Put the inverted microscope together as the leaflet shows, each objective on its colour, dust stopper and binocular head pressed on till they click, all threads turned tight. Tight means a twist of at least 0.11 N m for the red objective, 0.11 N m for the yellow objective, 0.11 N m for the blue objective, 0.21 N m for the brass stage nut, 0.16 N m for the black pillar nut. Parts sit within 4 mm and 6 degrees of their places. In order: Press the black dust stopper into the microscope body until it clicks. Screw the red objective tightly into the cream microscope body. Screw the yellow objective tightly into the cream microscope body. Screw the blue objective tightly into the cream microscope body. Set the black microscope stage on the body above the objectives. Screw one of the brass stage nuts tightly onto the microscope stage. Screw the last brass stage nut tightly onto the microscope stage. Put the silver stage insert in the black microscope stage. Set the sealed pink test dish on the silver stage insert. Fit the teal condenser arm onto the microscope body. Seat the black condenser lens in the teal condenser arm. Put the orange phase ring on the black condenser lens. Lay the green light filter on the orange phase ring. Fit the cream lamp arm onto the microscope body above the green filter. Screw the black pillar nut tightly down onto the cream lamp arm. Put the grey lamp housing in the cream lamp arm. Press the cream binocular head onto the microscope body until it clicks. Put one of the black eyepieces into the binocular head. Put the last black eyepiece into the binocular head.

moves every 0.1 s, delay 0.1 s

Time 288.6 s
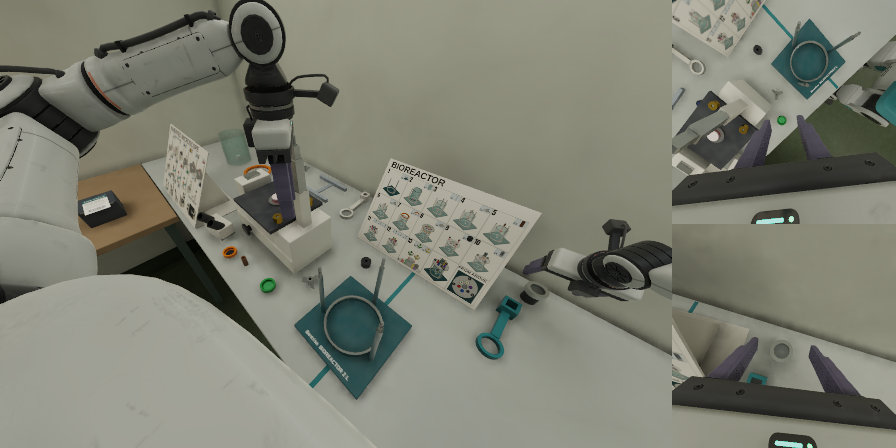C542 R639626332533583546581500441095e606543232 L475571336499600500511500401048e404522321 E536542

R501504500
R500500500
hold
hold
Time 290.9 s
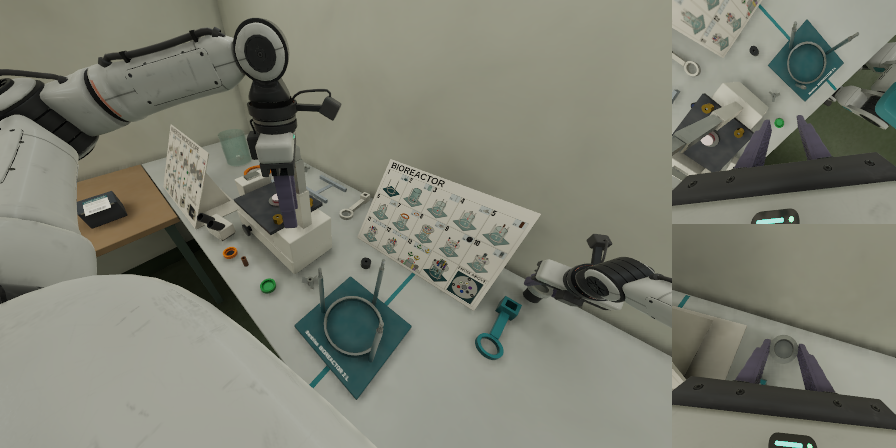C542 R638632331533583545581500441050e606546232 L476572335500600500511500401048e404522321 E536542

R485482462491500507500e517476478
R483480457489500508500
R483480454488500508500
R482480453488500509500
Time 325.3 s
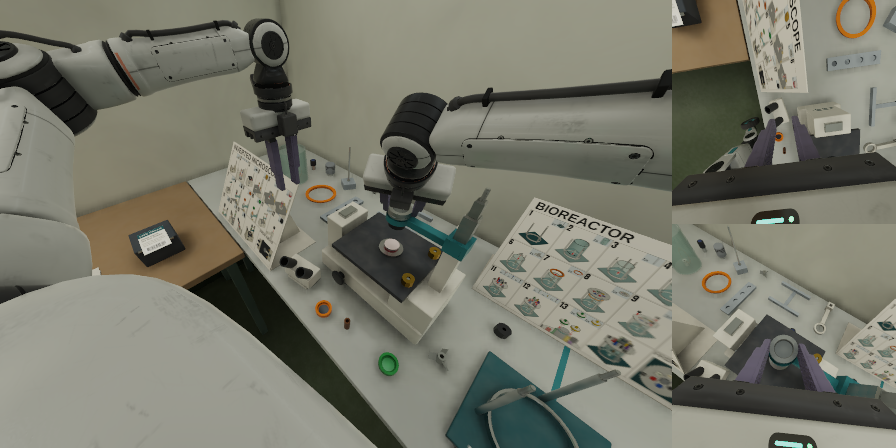C542 R535576346521581554593500464050e569506254 L469572365500600501574500568030e409514322 E536542

hold
hold
R500500501500500500500
hold
hold
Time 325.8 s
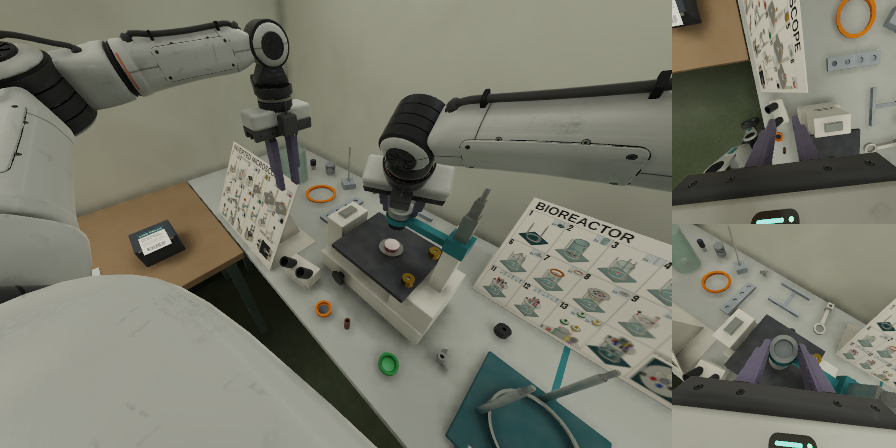C542 R534576346522581554593499464050e568506254 L469572365499600501574500568030e408514322 E536542

hold
R500500500500500500500
hold
hold
hold
R500500500500500500511
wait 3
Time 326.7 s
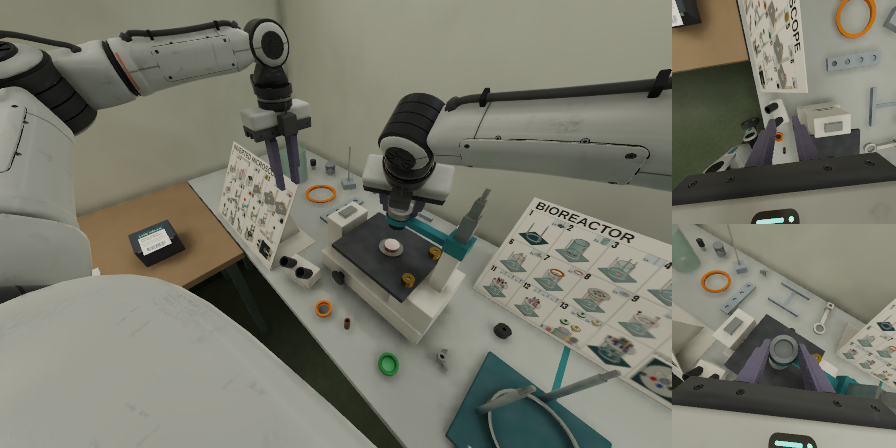C542 R534576346522581554593499464054e568506254 L469572365499600501574500568030e408514322 E536542

hold
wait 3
R500495500500500501500 L502508494500503500504
R500488500 L505517488500506500511
R501478500499500501500 L509526482500509500500
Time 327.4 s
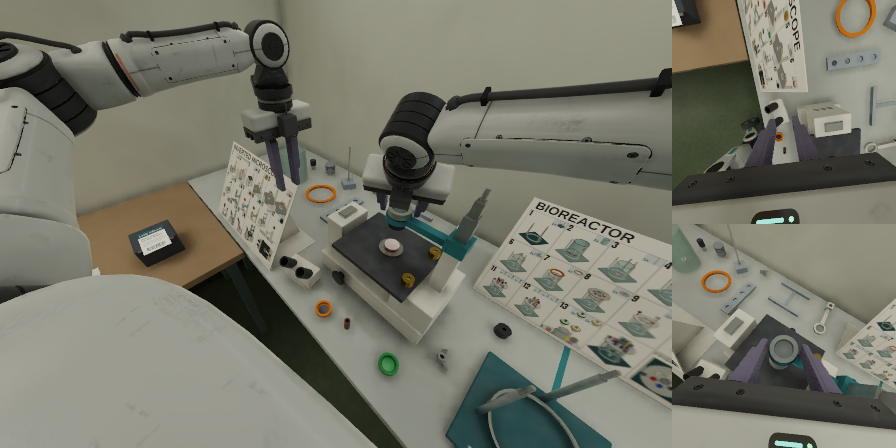C542 R534575345521582554593499464061e569506254 L470574364499600500575500566030e408515322 E536542

R500470500498500501500 L511532477500512500519
R499461499497500501500 L512536475500514500500
R499453498495500502500e490484495 L513537474499514499512
R501451494494500502500e489483494 L513537473499514499500
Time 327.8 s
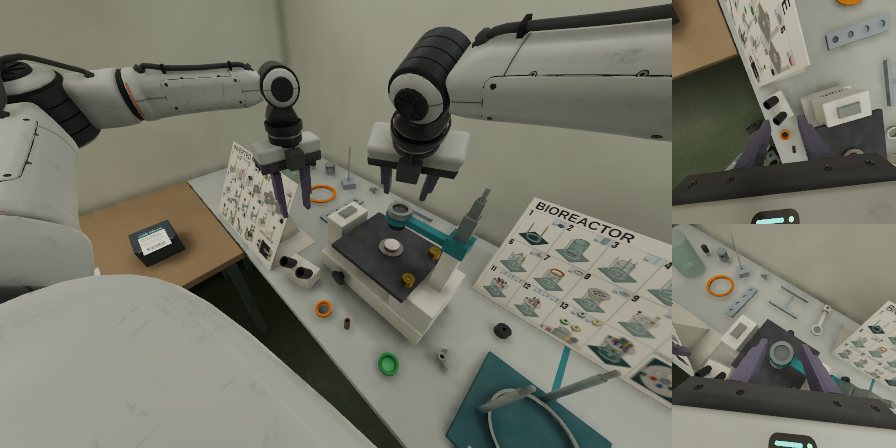C542 R534562345520583552593500464061e568502252 L474587354499600501585500552049e407519322 E536542

R503453489494500502500e493485493 L513538473500515500508
R509462478494500503500e504485489 L513538474500515500500e507511506
R514471468494500503500e517484483 L513537474499514499508
R518484459494500502500e528487478 L513537473499514499500
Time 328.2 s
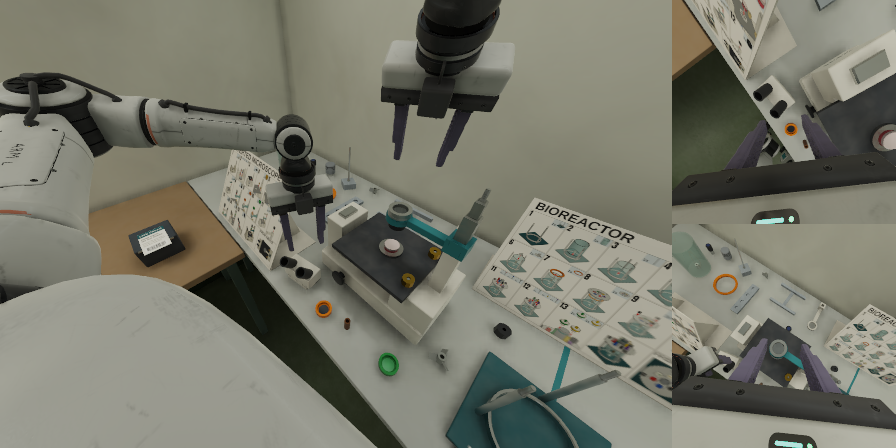C542 R536542340516589543593500464061e566495248 L480604342499600501595501532065e409523324 E536542

R520494454494500502500e535490475 L513537473500514500508
R520499452495500502500e536493473 L513537474500514500500e518513510
R520501451495501502500e534496471 L513536475500514499505e517519509
R521502451494501502500e532499471 L510534478500511499500
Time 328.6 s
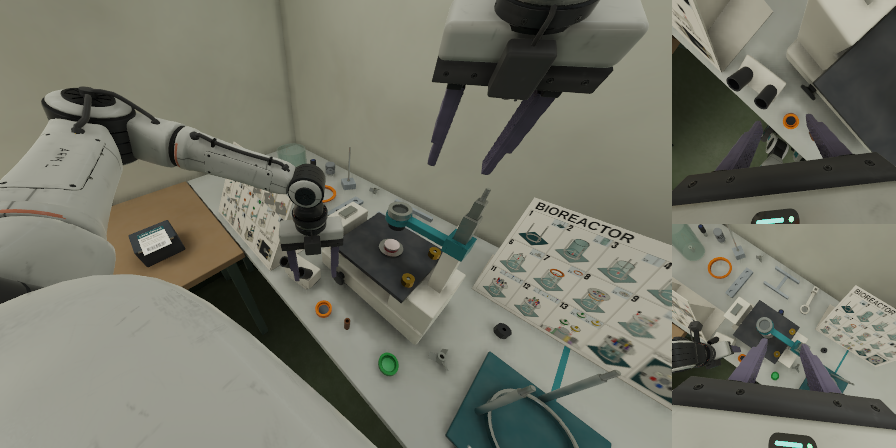C542 R544537320513592537594501465061e580490237 L486621330499600500599501510081e416527329 E536542

R520501451494500502500e530500470 L508530484500508499500
R521502451494500502500e528502469 L505524491500505500500
R521502451493500502500e526504468 L502518496500502500500
R520502451493500502500e524505468 L500510499
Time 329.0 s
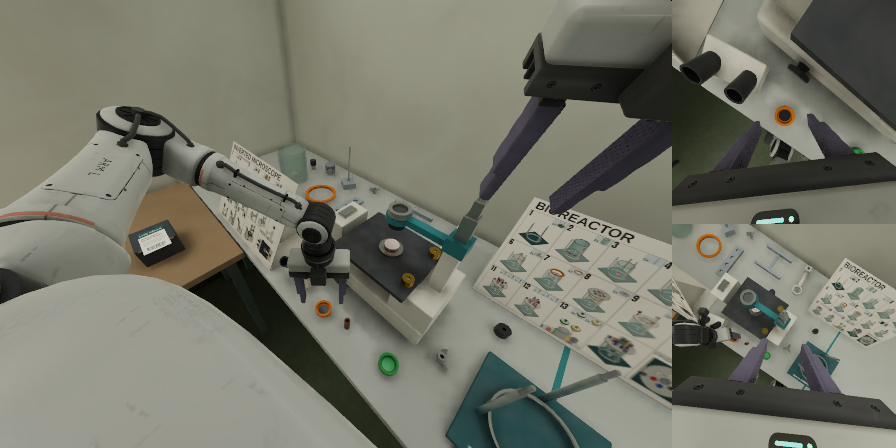C542 R553537298511595530593501464061e594490223 L490635323500600500600500497086e424533332 E536542

R520502451494500502500e523506466
R521501451494501502500
R521501451494501502500
R520502452494500502500
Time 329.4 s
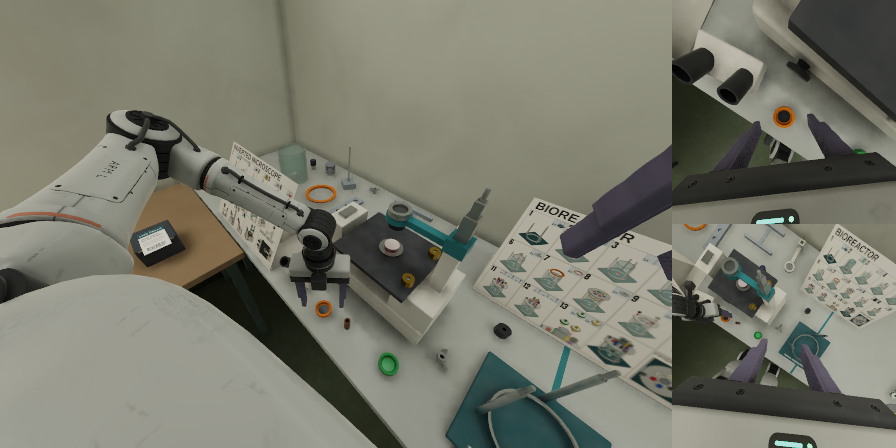C542 R562537277507597522593501464061e605493207 L490637323500600500600500496086e424534332 E536542

R520502452494500502500
R521501451494500502500
R521503451493501502500e510514461
R519510454493501502500
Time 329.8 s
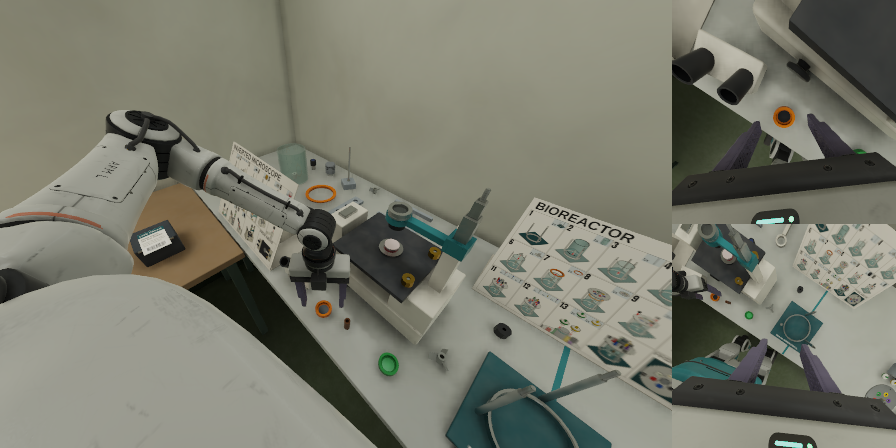C542 R572538255504599514594501465061e612499191 L490637323500600500600500496086e424534332 E536542

R516519460493500502500
R511528471493500502500
R507534482494500502500
R503530491495500502500
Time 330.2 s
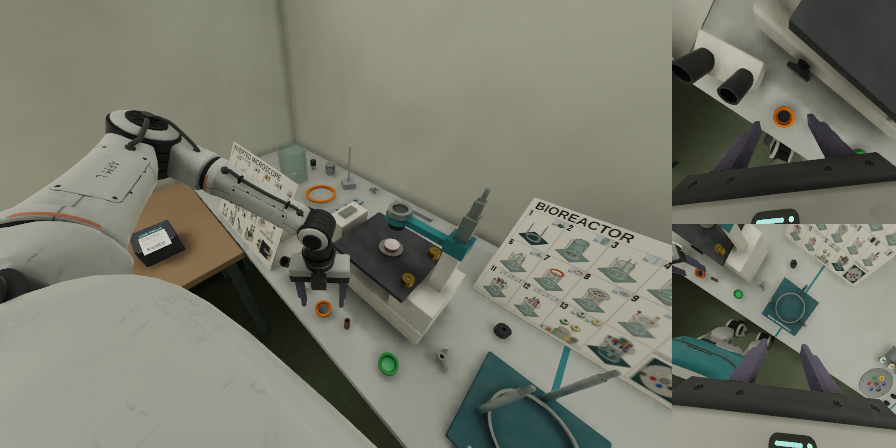C542 R578545238501600505593501464061e615508177 L490637323500600500600500496086e424534332 E536542

R501522497
R500511500
R500503500499500500500
R500500500
